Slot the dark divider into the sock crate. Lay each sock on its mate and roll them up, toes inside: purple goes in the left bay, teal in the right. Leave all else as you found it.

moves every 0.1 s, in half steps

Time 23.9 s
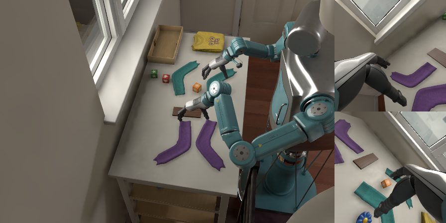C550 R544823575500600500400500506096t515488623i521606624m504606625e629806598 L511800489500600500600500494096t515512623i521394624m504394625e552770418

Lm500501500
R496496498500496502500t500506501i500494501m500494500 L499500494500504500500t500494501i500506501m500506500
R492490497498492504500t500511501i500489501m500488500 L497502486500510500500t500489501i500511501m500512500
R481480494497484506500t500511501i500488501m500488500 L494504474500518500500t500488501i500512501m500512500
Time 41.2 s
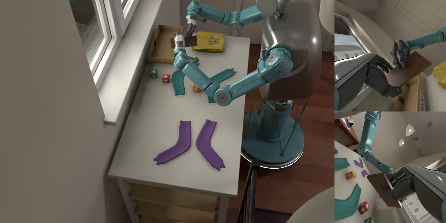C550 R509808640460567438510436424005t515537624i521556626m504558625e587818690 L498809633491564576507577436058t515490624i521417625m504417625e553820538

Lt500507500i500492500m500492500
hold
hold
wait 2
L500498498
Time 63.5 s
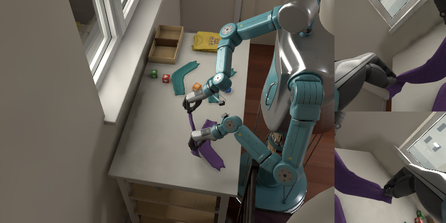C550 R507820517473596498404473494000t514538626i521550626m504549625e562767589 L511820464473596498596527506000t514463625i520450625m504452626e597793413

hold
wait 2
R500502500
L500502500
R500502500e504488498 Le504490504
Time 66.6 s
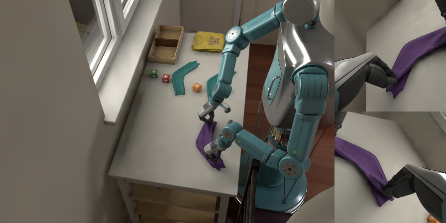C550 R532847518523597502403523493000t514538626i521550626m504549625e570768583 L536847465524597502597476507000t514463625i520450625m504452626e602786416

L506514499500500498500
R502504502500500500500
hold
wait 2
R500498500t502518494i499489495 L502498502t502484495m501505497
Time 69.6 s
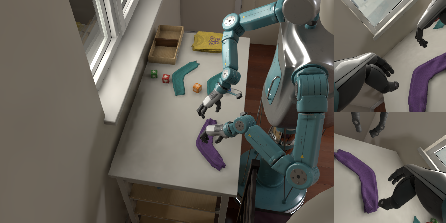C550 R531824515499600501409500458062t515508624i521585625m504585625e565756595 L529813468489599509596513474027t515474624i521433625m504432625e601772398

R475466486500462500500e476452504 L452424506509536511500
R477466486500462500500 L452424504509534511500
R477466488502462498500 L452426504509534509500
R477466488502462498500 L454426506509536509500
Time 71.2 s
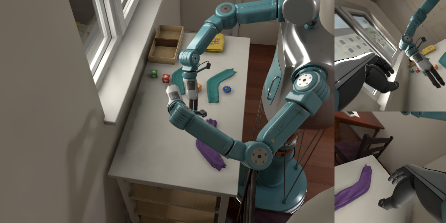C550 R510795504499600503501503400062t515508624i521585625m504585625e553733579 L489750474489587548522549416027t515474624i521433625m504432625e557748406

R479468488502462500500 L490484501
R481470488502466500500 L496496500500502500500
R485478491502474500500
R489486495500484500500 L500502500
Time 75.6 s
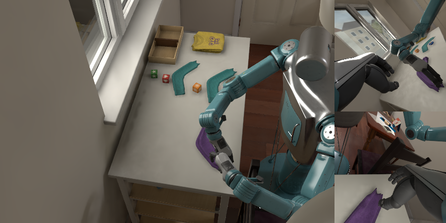C550 R542837457498600503552504415062t515508624i521585625m504585625e562802534 L531797426478587544540550423027t515474624i521433625m504432625e607807379

R500502500e500512498
hold
hold
hold
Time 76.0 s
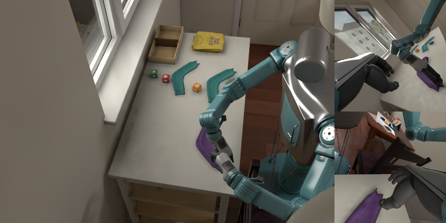C550 R542837457498600503552504415062t515508624i521585625m504585625e562803533 L532797426477587544540550423027t515474624i521433625m504432625e607808379

hold
R500516502t500507500i500495500m500495500e499502506
R498534504500500502500e497502514
R495550509t500506500i500495500m500495500e496502518
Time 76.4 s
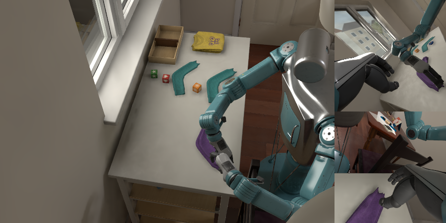C550 R542839457498600503552504415056t515511624i521583625m504583625e562803535 L532797426477587544540550423027t515474624i521433625m504432625e607808379

R493558511500502500500t500504500i500495500m500495500e496500518
R495554511t500504500i500495500m500495500e495500514
R495542509i500495500m500495500e499504510
R497524506t500504500i500495500m500495500
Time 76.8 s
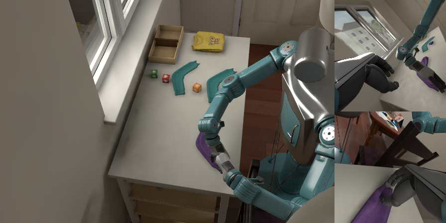C550 R541851459497600503551504414043t515517624i521576625m504576625e561804538 L532798426477587544540550423027t515474624i521433625m504432625e607808379

R497510506i500495500m500495500
R497506506t500504500i500495500m500495500 L500500500
R497506506t500504500i500495500m500495500
R495506509i500495500m500495500
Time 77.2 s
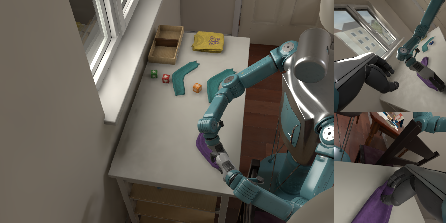C550 R541852460497600503551504414034t515521624i521571625m504570625e561804538 L532797426477587544540550423027t515474624i521433625m504432625e607808379

R495506509t500504500i500495500m500495500
R497506508t500503500i500495500m500495500
R497506508t500503501i500495500m500495500
R497506508t500503501i500495500m500495500
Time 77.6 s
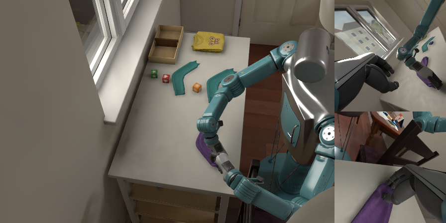C550 R540852461497600503551504414024t515526624i521566625m504564625e561804539 L532798426477587544540550423027t515474624i521433625m504432625e607808379

R497506508t500503501i500495500m500495500
R497506506t500504500i500494500m500495500
R497508506t500504500i500494500m500495500
R497508508t500504500i500494500m500495500
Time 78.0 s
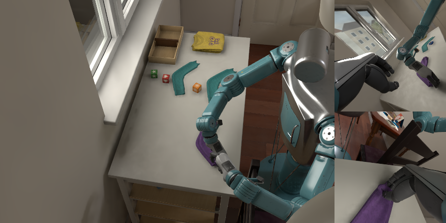C550 R539852462497600503551504414010t515532624i521558626m504557626e561804540 L532797426477587544540550423027t515474624i521433625m504432625e607808379

R497508508i500494500m500494500
R497508506t500503501i500494500m500494500
R497508506t500503501i500493499m500494500
R497508508t500504500i500492498m500494499
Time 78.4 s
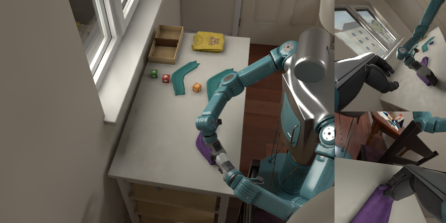C550 R539852463497600503551504414001t515536625i521553627m504552627e561804541 L532797426477587544540550423027t515474624i521433625m504432625e607808379

R497508508t500506500
R497500506498500496500t501510497i499491497m501494497
R495488509491500493500t503526489i497481491m502489494
R493466513481500490500t505540479i495472485m502484491
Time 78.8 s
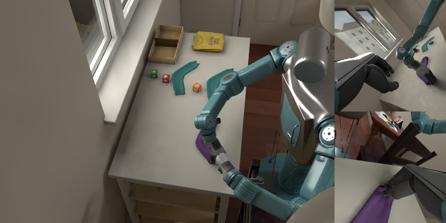C550 R538851464499600502552502414000t515536625i522551626m504551627e561804542 L532798426477587544540550423027t515474624i521433625m504432625e607808379

R491448515474500484500t506543476i495470483m501482490
R486450523470500483500
R483464530468500481500
R477478538468500481500
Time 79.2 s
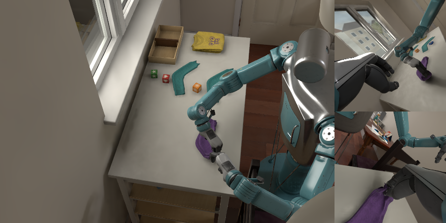C550 R536841468511597480550477417000t515537625i522550626m505550627e561806549 L532797426477587544540550423027t515474624i521433625m504432625e607808379

R474490543468500481500
R472500547468500481500
R472510547470500481500
R479526538477500486500
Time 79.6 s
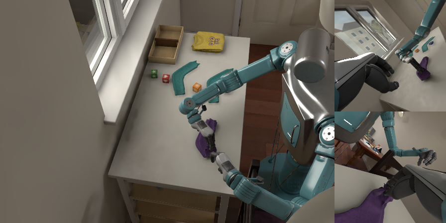C550 R530840477525587458545451425000t515537625i522550626m505550627e562809553 L532798426477587544540550423027t515474624i521433625m504432625e607808379

R486540525483500490500
R491540515489500495500
R495532509496500496500
R498518504
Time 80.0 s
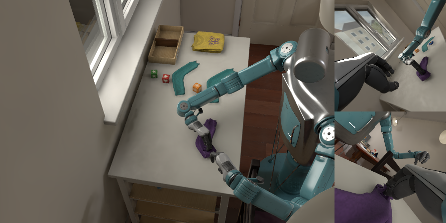C550 R528847481529581450542442430000t515537625i522550626m505550627e563809549 L532798426477587544540550423027t515474624i521433625m504432625e607808379

R500506500500500500500
hold
hold
R498500502502500502500t506541477i495471484m501483490
R496498504506500503500t503527487i497484492m500494494
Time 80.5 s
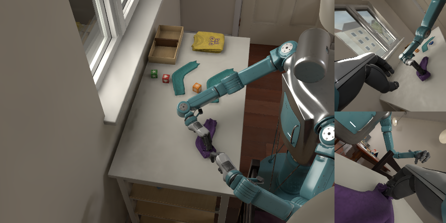C550 R528848481529581450542442430000t515537625i522550626m505550627e563809549 L532798426477587544540550423027t515474624i521433625m504432625e607808379

R496496504509500505500t501498498i499509500m499518500
R496496504511500507500t500476500i499528500m500529500
R495496509513500507500t500471501i499527500m501524500
R495494511515500509500t500476500i499524499m501517498
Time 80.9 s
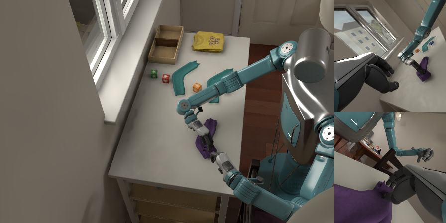C550 R527847482525587457544450426038t515521625i522572626m504575627e562809551 L532798426477587544540550423027t515474624i521433625m504432625e607808379

R491494517521500512500t500491499i499510499
R488492521526500516500m500503500
R491478515528500516500t500501500m500501500e486472523
R496460504530500517500i500499500e484466522
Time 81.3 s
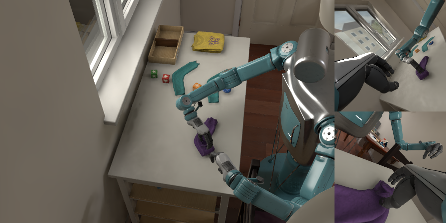C550 R525846486517594470548466419055t515512624i521582625m504581625e560806556 L532798426477587544540550423027t515474624i521433625m504432625e607808379

R503450494530500517500
R508452481528500516500
R515472470525500514500
R518492460523500514500
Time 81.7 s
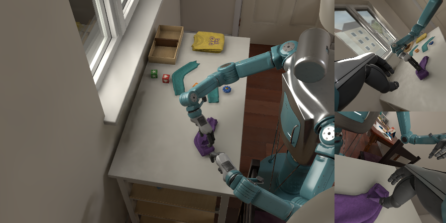C550 R526836484504600493551492414054t515512624i521581625m504582625e557799556 L532798426477587544540550423027t515474624i521433625m504432625e607808379

R520504454521500514500
R520508456521500512500
R517506464517500510500
R512504475511500507500
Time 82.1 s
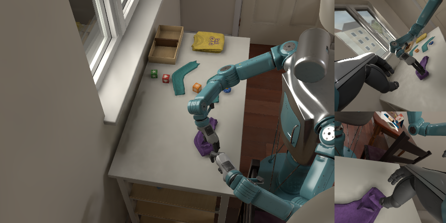C550 R530837476494599509551510414054t515513624i521581625m504582625e557796548 L532798426477587544540550423027t515474624i521433625m504432625e607808379

R505502488506500503500
hold
R500500500
hold
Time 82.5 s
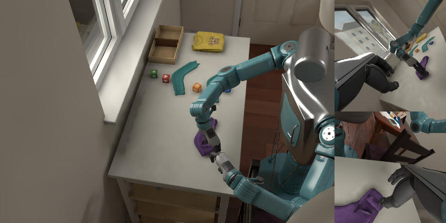C550 R530838474493599511551514415054t515513624i521581625m504582625e557796546 L532798426477587544540550423027t515474624i521433625m504432625e607808379

R500504502t500503500i500497500m500497500
R498516502500502500500t500505500i500495500m500495500
R496530504500504500500t500505500i500495500
R496544504500508500500t500504500i500495500m500495500
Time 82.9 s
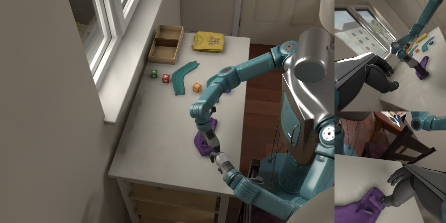C550 R530842475493599511549513414045t515517624i521576625m504577625e557797546 L532798426477587544540550423027t515474624i521433625m504432625e607808379

R495554507500510500500t500504500i500495500m500495500
R495552509500510500500i500495500m500495500
R495542509t500504500i500495500m500495500
R495522507498504500500t500504500i500495500m500495500
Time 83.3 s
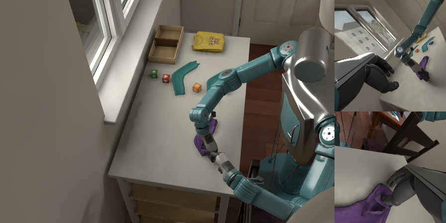C550 R529851476494599511544513411034t515521624i521570625m504571625e559802548 L532798426477587544540550423027t515474624i521433625m504432625e607808379

R497508506t500504500i500495500m500495500
R497508508t500504500i500496500m500495500
R497508508t500504500i500496500m500495500
R497508508t500504500i500496500m500495500
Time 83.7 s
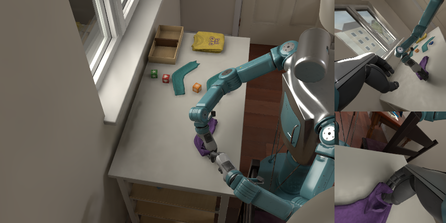C550 R528852477494599511543513411024t515526624i521565625m505565625e559803549 L532798426477587544540550423027t515474624i521433625m504432625e607808379

R497508508t500503500i500496500m500495500
R497508508t500503500i500496500m500495500
R497508508t500503500i500496500m500495500
R497508508t500502501i500496500m500495500
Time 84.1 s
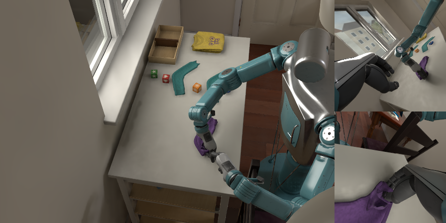C550 R528852478494599511543513411015t515530624i521561625m505559625e559803549 L532798426477587544540550423027t515474624i521433625m504432625e607808379

R497508508t500502501i500495500m500495500
R497510508t500502501i500495500m500495500
R495510509t500503501i500495500m500495500
R495512511t500503501i500495500m500494500
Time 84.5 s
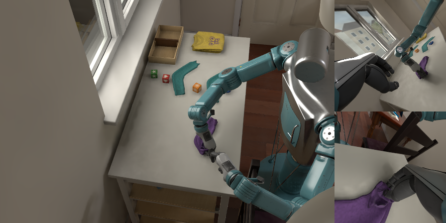C550 R527851479494599511543513411005t516535624i521556626m505554626e559803550 L532797426477587544540550423027t515474624i521433625m504432625e607808379

R497512510t499504500i500494499m500494499
R497512508t499505500i500493499m500493499
R497512508t500500499i500493498m500497498
R497504510496504496500t500509497i500492497m500494497
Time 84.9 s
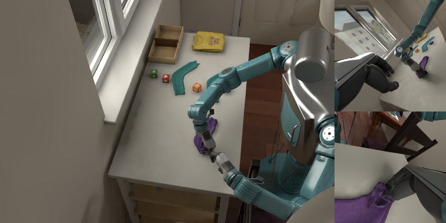C550 R527851480494599511543512410003t515534625i521552626m504552627e559802551 L532798426477587544540550423027t515474624i521433625m504432625e607808379

R497492512491508495500t502526490i498483492m501489494e501502528
R499474514481514492500t505539481i497475487m501484491
R499456516475518490500t506542477i498472484m501483490
R500456522471522491500i499471484
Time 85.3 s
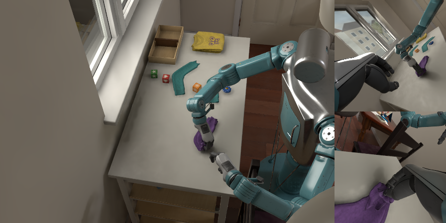C550 R527846482499600500535500406000t515537624i521553626m504550626e560804559 L532798426477587544540550423027t515474624i521433625m504432625e607808379

R501466528471524491500m501484491
R503476534471524493500t505540478
R503480536471524495500
R501486536471524495500
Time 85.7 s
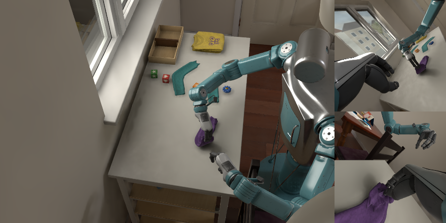C550 R527839489502597476515476404000t515538624i521553626m504550626e565810573 L532797426477587545540550423027t515474624i521433625m504432625e607808379

R499494538474524496500
R497500538474524498500
R495504539472526501500
R495506539472526501500
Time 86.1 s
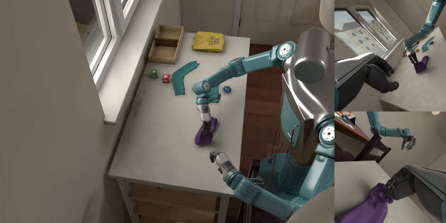C550 R527839496498591459499459409000t515538624i521553626m504550627e576816585 L532798426477587545540550423027t515474624i521433625m504432625e607808379

R495510537474524500500
R497524530478520500500
R498538522484516501500e544524518
R499542516488512501500
